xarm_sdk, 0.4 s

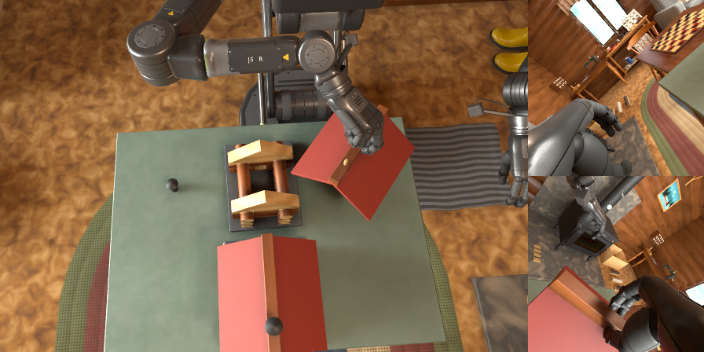R 476 10 1015, 31 4 -95, 61 75 24, 17, tips 15 30 124, 24 61 125, 6 62 124, -10 43 56, -22 42 51. L 575 341 932, 33 8 -94, -94 6 -33, 42, tips 14 -18 124, 24 -75 125, 6 -75 126, -10 -40 66, -21 -39 60. Base. Camera 854 -219 1850, -36 3 -93, 7 100 0
right.set_servo_cartesian([475.8, 10.0, 1014.8, 166.0, 12.2, 137.8])
right.set_gripper_position(148)
right.move_thumb(15.1, 30.1, 124.2)
right.move_index(24.3, 61.2, 125.1)
right.move_middle(6.0, 62.4, 124.4)
right.move_ring(-10.0, 42.6, 56.0)
right.move_little(-22.0, 42.1, 50.6)
left.set_servo_cartesian([575.0, 340.8, 932.2, -160.6, 5.2, -91.7])
left.set_gripper_position(375)
left.move_thumb(14.4, -17.8, 124.0)
left.move_index(23.7, -75.2, 125.2)
left.move_middle(6.4, -75.2, 125.5)
left.move_ring(-9.8, -40.0, 66.3)
left.move_little(-21.4, -39.1, 59.5)
base.move(0.0, 0.0, 0.0)

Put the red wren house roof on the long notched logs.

right.set_servo_cartesian([477.3, -77.9, 1030.5, 166.0, 11.8, 155.9])
right.set_gripper_position(20)
right.move_thumb(18.3, 57.5, 113.4)
right.move_index(21.8, 47.4, 120.2)
right.move_middle(5.5, 51.4, 119.5)
right.move_ring(-10.1, 42.8, 55.9)
right.move_little(-21.6, 42.1, 50.4)
left.set_servo_cartesian([574.9, 340.6, 932.5, -160.6, 5.3, -91.7])
left.move_thumb(14.5, -17.2, 124.0)
left.move_index(23.8, -74.6, 125.1)
left.move_middle(6.4, -75.3, 125.5)
left.move_ring(-9.8, -39.8, 66.1)
left.move_little(-21.3, -39.2, 59.4)
